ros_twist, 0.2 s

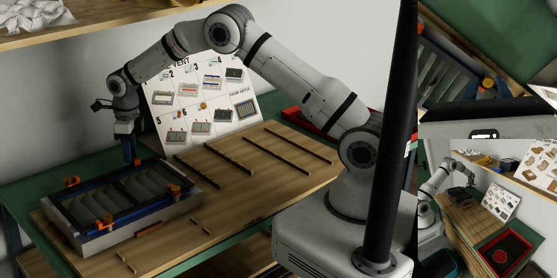R 684 222 103, 0 0 -100, 66 -75 0, 40. Camera -490 947 886, 66 -58 -48, -66 -75 -1

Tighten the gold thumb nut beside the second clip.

twist: {linear: {x: 0.002, y: -0.001, z: -0.003}, angular: {x: 0.01, y: -0.02, z: 0.01}}
gripper: {position: 0.040}
